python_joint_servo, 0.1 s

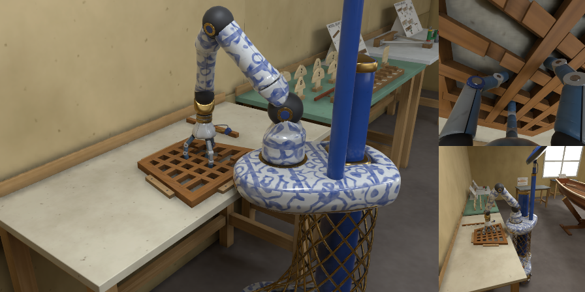R joints 18 34 -34 132 49 27 -135, 293 -246 24, 3 2 -100, 74 68 4, 84, tips 0 -15 147, 58 33 146, -58 34 147. Torso joints 592. Base. Camera 472 1311 791, -14 -90 -42, -99 16 -1
arm.servo_j([0.310, 0.597, -0.595, 2.296, 0.858, 0.479, -2.358])
arm.gripper.move(0.084)
arm.move_thumb(0.000, -0.015, 0.147)
arm.move_index(0.058, 0.033, 0.146)
arm.move_middle(-0.058, 0.034, 0.147)
torso.move(0.592)
base.move(0.000, 0.000, 0.000)

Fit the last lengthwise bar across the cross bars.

arm.servo_j([0.289, 0.579, -0.619, 2.297, 0.831, 0.495, -2.334])
arm.move_thumb(0.000, -0.015, 0.146)
arm.move_index(0.058, 0.033, 0.147)
arm.move_middle(-0.059, 0.034, 0.147)
